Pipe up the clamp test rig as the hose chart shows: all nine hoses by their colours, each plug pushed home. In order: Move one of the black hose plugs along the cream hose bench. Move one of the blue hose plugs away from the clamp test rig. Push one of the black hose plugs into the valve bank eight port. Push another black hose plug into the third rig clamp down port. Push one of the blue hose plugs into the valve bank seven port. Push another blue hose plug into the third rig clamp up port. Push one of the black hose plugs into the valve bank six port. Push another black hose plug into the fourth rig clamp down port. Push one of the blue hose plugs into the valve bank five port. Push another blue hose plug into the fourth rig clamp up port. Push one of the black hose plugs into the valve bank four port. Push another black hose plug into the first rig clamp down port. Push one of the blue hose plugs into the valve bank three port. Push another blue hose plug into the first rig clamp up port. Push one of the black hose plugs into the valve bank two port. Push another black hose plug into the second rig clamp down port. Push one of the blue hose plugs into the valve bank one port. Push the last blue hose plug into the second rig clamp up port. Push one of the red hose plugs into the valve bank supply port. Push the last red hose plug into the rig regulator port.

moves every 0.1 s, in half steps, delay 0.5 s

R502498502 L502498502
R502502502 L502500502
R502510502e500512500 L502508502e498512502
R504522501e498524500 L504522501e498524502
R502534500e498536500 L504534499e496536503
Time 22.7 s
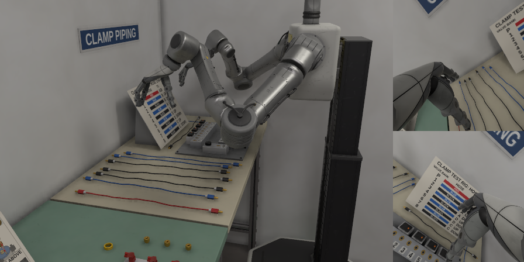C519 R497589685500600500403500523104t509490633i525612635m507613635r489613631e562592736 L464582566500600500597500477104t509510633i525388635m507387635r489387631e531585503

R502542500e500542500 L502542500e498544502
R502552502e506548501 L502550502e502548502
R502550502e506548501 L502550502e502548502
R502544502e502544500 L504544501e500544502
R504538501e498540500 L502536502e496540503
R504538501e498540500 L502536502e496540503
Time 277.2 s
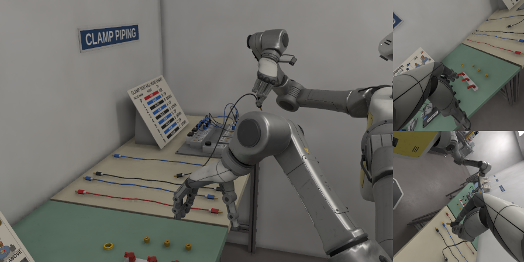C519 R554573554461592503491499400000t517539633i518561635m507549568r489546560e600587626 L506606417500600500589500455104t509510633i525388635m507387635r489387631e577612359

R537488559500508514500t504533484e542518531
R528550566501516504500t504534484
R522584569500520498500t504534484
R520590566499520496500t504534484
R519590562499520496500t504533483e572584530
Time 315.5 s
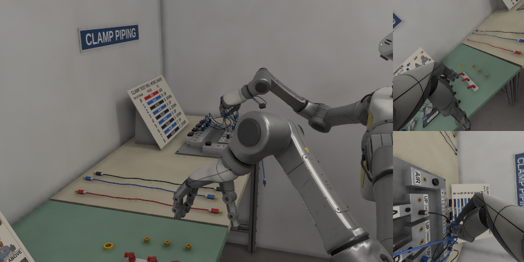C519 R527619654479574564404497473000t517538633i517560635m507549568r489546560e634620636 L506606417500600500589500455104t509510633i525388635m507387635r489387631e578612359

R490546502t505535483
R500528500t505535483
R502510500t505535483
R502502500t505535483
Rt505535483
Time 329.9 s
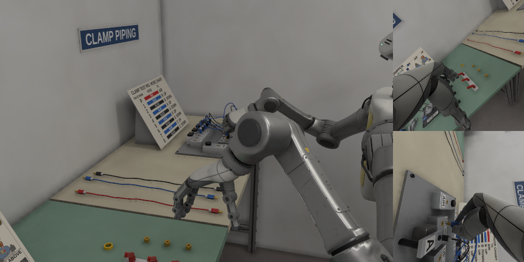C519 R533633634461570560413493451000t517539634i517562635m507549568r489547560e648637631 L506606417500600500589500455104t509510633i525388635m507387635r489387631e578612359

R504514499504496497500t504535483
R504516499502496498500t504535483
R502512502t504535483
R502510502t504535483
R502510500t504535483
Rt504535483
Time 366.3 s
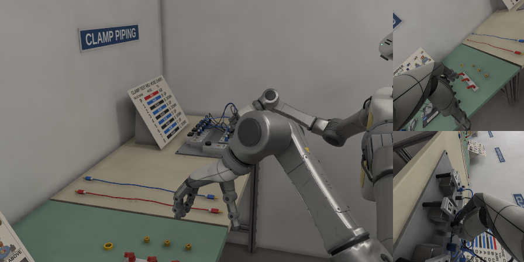C519 R542640663442571540437492423002t516537633i518564635m507547573r489544567e656635633 L506606417500600500589500455104t509510633i525388635m507387635r489387631e578612359

R509488492
R525470481e515498504
R538446475
R544426472
R537414467500498498500
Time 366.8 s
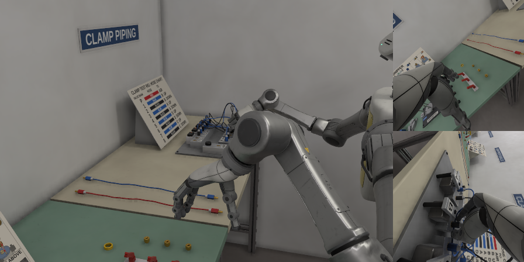C519 R542640663442571540437492423013t515530634i517571635m507547580r489544571e656635633 L506606417500600500589500455104t509510633i525388635m507387635r489387631e578612359

R522408462497498494500
R501420445496496490500
R482444422495494485500e452458516
R469468404493494481500
R464482399492492479500
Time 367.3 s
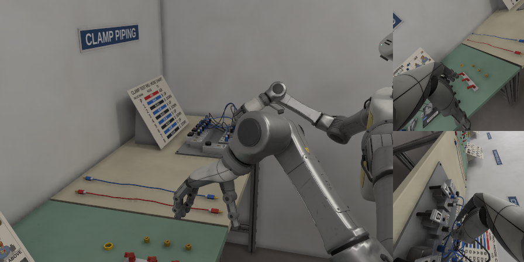C519 R550626656442571541437493423012t515531634i517571635m507547580r489544571e663630636 L506606417500600500589500455104t509510633i525388635m507387635r489387631e578612359

R464492399492492479500
R462494399492492479500
R462498397492492479500
R462502399492492479500e409488479
R462504399490490479500
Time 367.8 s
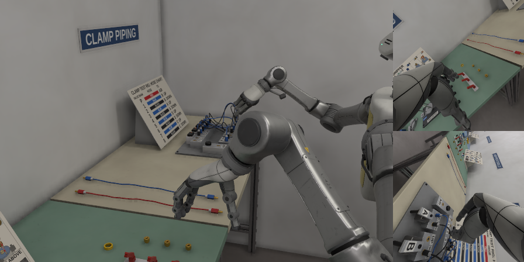C519 R545614635451580535440498420012t515531634i517571635m507547580r489544571e651619640 L506606417500600500589500455104t509510633i525388635m507387635r489387631e578612359

R462506401491490481500
R464510401491492481500
R464516401491492481500
R465520403491492481500
R465524403491490481500
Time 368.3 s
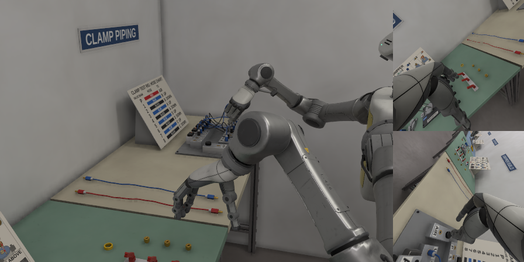C519 R535615608466590527446504416012t515531634i517571635m507547580r489544571e629615637 L506606417500600500589500455104t509510633i525388635m507387635r489387631e578612359

R465528405489490484500e429510441
R465532407489492484500e434516436
R466536409489492484500
R465536407489492484500
R465534407489492484500
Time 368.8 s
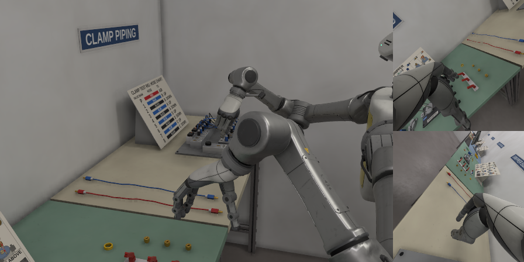C519 R526619584480596518453507412012t515531634i517571635m507547580r489544571e612613628 L506606417500600500589500455104t509510633i525388635m507387635r489387631e578612359

R465534407489492486500
R465534407489492486500
R465536407489492484500
R466532410489492486500
R469530418490492488500
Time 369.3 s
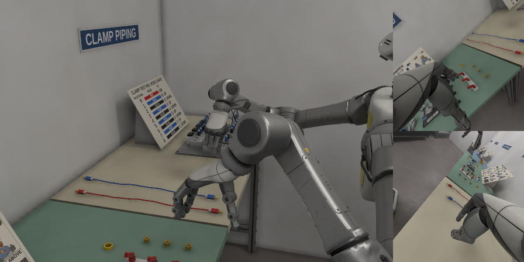C519 R516629556497600507462505408012t515531634i517571635m507547580r489544571e592616609 L506606417500600500589500455104t509510633i525388635m507387635r489387631e578612359

R476524433492494489500
R483520448495496493500
R488512468495498497500
R495504485
hold
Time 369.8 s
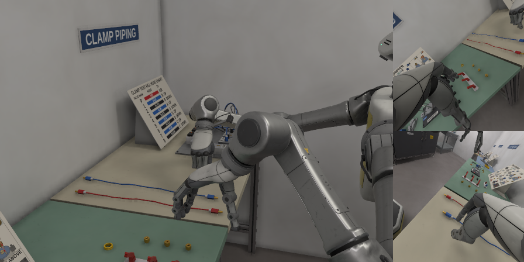C519 R507639531512599498469502405012t515531634i517571635m507547580r489544571e579615588 L506606417500600500589500455104t509510633i525388635m507387635r489387631e578612359

hold
R502498502
R502498502500500500500
hold
hold
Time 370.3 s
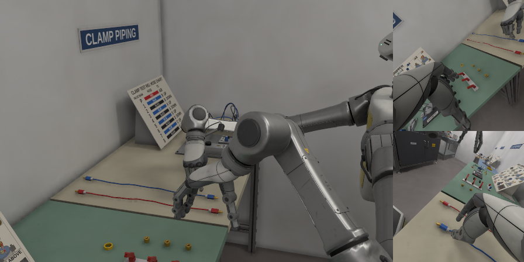C519 R504642523517598495472500404012t515531634i517571635m507547580r489544571e575613580 L506606417500600500589500455104t509510633i525388635m507387635r489387631e578612359

R503512504500502500500t501504500i500498500e501510492
R501526506500504500500t501505500i500497500
R501530506500506500500t501505500i500496500
R501528506t501505500i500496500
R503522504i500496500
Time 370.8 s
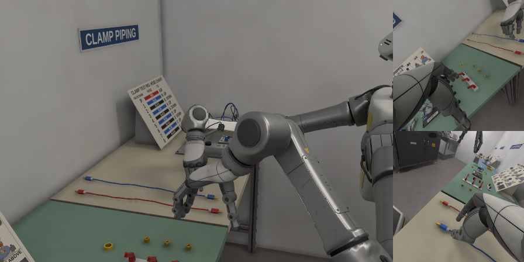C519 R504642523517598495472500404012t515531634i517571635m507547580r489544571e575613580 L506606417500600500589500455104t509510633i525388635m507387635r489387631e578612359

R506516501i500496500
R517508495t500503499
R531502491t501510497i501491497m500500498r500500498
R543498489t500499500i500501500m500500501r500499500
R553498487t500503499i501496499m500500499r500500499
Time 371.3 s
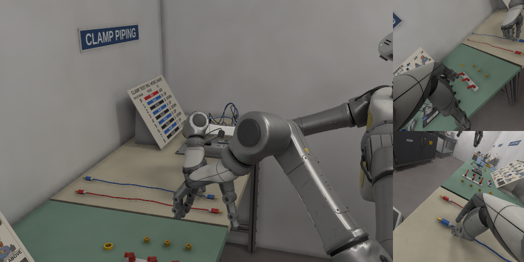C519 R503649524517598495469500405003t516537634i517567635m507547580r489544571e577617580 L506606417500600500589500455104t509510633i525388635m507387635r489387631e578612359

R560498483500498500500t500503499i501496499m500500497r500500497
R564498481t500505499
R566498480498496500500t500504499m500500497r500500497e524536510
R564498481t500504499m500500497r500501497e523534506
R556500484500498498500t500504499i500496499m500500497e519526505
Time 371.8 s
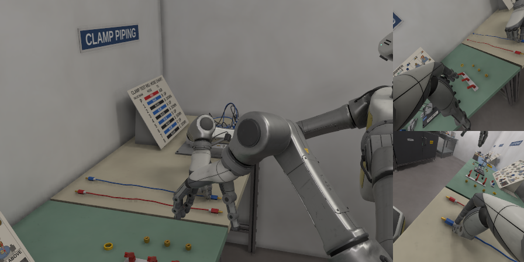C519 R511650522516599495468500405000t517541634i517562635m507547580r489543571e581624584 L506606417500600500589500455104t509510633i525388635m507387635r489387631e578612359

R549500487t500504499m500500497r500501498
R537498492500498498500t500504499m500500497r500501498
R525498494t500504499
R513498496t500502500i500499500
R508498499t499494501i499505501m500500505r500499506
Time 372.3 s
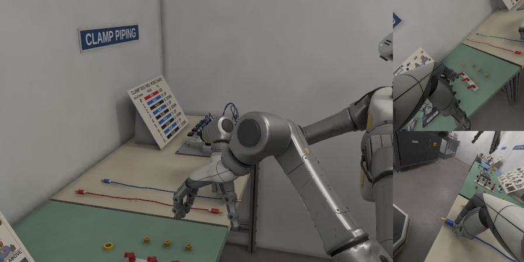C519 R527650517515599495470500404000t517542633i518561634m507547574r489544565e588632588 L506606417500600500589500455104t509510633i525388635m507387635r489387631e578612359

Ri499505501
Rm500500505r500499506
Ri500501501r500499503
Rm500500502
R502498500500500498500t500497500i500502500m500500502
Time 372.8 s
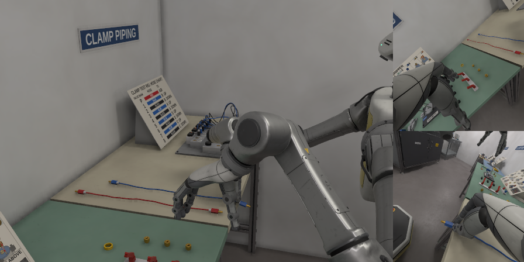C519 R533650515516599495471500404000t517543634i518559634m507547573r489545565e590635589 L506606417500600500589500455104t509510633i525388635m507387635r489387631e578612359

R502498500504502489500t499494500i499506500m500500502e483478497
R500500498508506478500t499493500i499508500e471460497
R500504498511508472500i499506500
R506508497511508470500
R509512494511508472500e477472484
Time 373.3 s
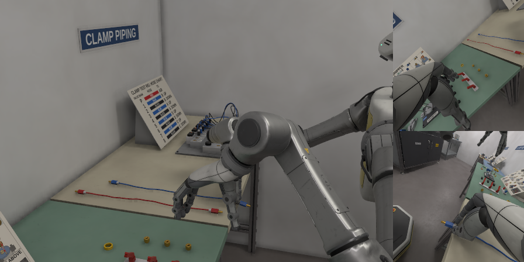C519 R533650515517598495471500404001t517538634i517563636m507547578r489543571e590635589 L506606417500600500589500455104t509510633i525388635m507387635r489387631e578612359

R509514494514508473500e476464490
R508510497512508474500e476464488
R506506499510508476500e475466486
R502502500507504484500
R502500502503502493500
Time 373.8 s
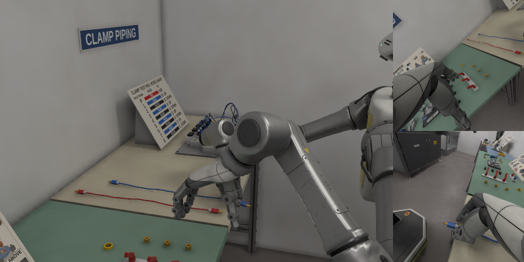C519 R534652514540591502467517407012t515531634i516570635m507547580r489543571e584627586 L506606417500600500589500455104t509510633i525388635m507387635r489387631e578612359

hold
hold
R502500500500500500500
hold
hold
